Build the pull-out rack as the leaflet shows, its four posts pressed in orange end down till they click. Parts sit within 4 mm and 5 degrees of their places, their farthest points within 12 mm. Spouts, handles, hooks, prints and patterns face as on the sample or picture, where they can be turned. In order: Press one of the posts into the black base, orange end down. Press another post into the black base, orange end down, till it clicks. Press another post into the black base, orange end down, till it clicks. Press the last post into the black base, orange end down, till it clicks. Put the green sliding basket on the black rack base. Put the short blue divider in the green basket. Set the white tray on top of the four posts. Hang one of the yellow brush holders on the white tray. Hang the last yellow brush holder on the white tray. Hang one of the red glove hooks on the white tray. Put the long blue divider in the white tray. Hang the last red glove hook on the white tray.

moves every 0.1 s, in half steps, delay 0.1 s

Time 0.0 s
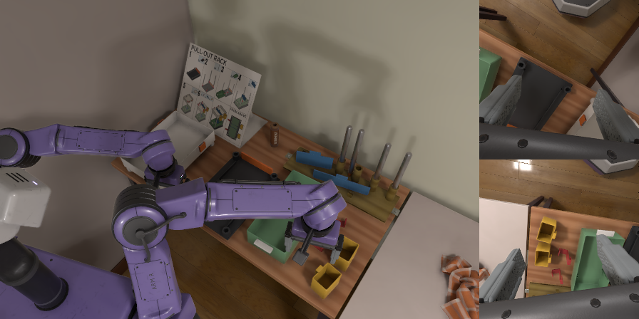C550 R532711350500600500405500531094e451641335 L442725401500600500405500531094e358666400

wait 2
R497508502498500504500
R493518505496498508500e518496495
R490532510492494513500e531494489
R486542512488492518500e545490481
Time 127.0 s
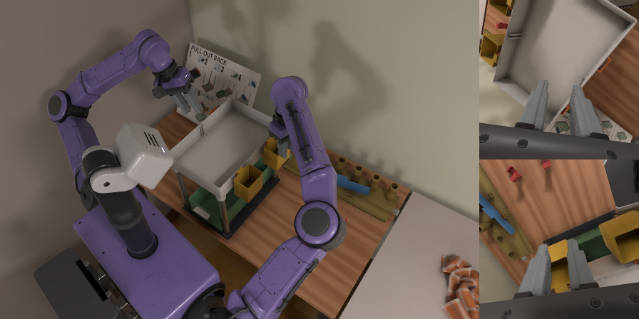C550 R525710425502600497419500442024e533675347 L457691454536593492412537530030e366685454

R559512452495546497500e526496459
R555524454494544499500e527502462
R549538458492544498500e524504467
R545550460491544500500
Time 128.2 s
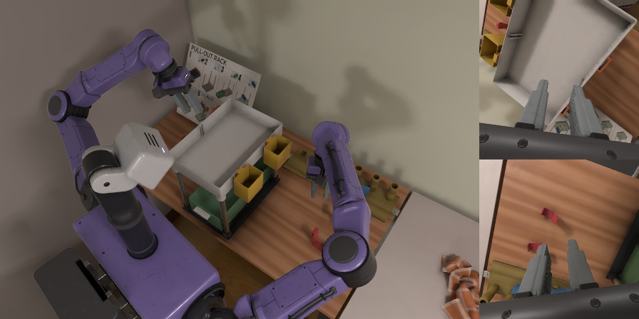C550 R548739406494598484402498519024e546681331 L457691454536593492412537530030e367685454

R531584471493546501500e518534487
R531584471493546501500
R530586473495544502500
R532584474495544502500
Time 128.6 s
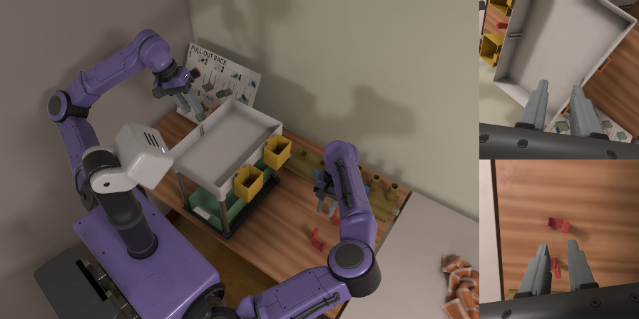C550 R553754401489598481411499546024e549687329 L457691454536593492412537530030e367685454

R529580474495542502500
R527570478495538502500e511534492
R520554483495528502500
R513536489496518500500
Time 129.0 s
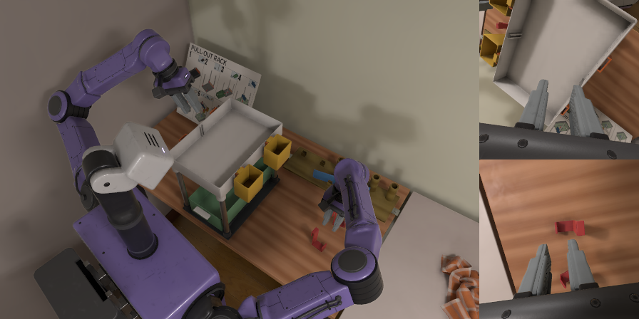C550 R558767397483597482425499566024e551692327 L457691454536593492412537530030e367685454

R507518495498510499500
hold
hold
hold
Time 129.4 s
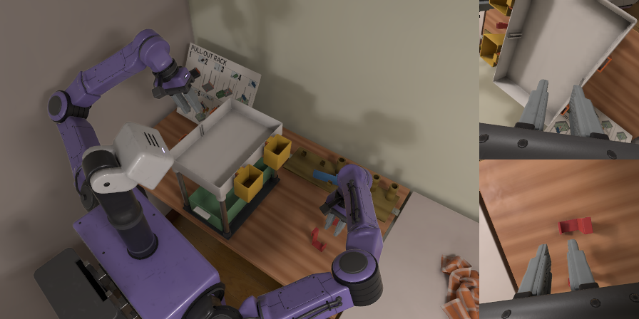C550 R559771396482597481429500571024e552694327 L457691454536593492412537530030e367685454

R498506499
R496516498
R492532494500498500500
R490546493502496501500
R488562489
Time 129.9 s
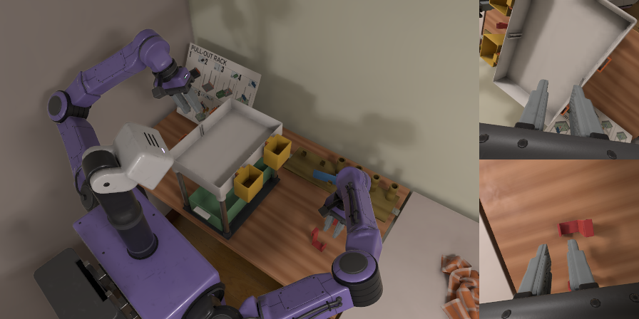C550 R559774395482597481429500570024e552695327 L457691454536593492412537530030e367685454

R486572488e506536497
R485576485e506540497
R487570486
R490556488
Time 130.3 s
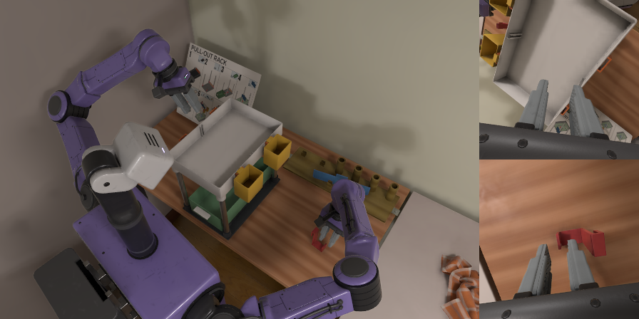C550 R556786393482597482428500569024e553701327 L457691454536593492412537530030e367685454

R493538492
R496520495
hold
hold
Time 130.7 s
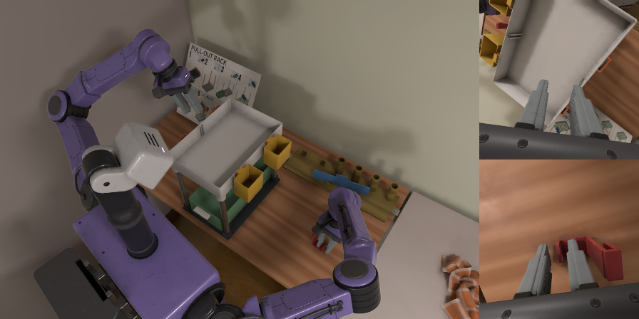C550 R555793392482597482428500569024e553704327 L457691454536593492412537530030e366684454

hold
R500498500500500500476
hold
hold
hold
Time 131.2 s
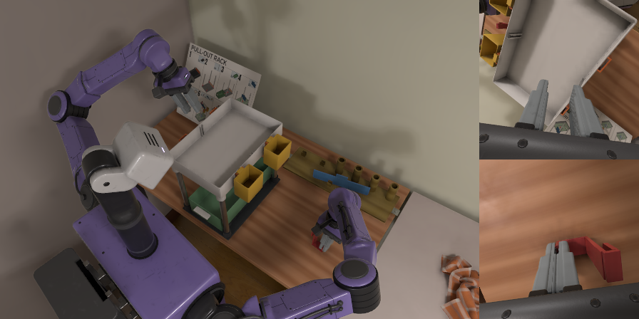C550 R555793392482597482428500569003e553704327 L457691454536593492412537530030e366684454

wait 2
R500496500
R500490500
R500476500
R500458500
R500444500
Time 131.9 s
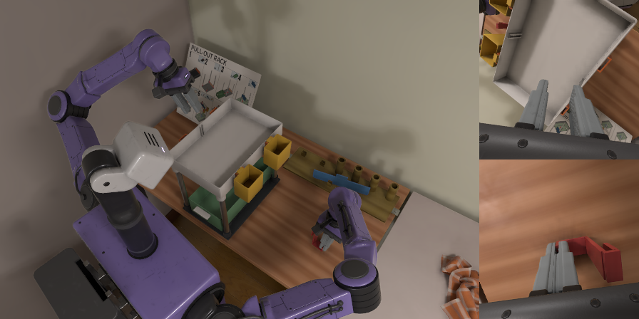C550 R555791392482597482428500569003e553703326 L457691454536593492412537530030e366684454

R500440500e501474489
R498448499
R500462500
R500480500
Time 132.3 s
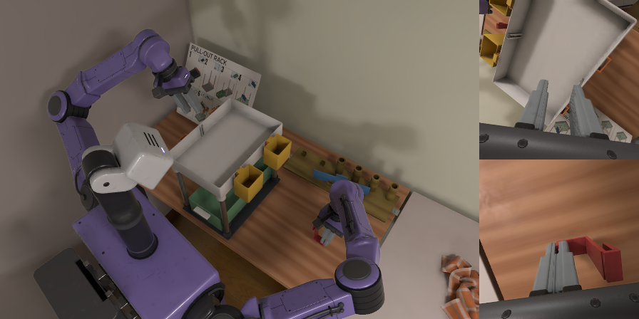C550 R555782392482597482428500569003e553698324 L457691454536593492412537530030e367685454

R500490500
R500498500
hold
hold
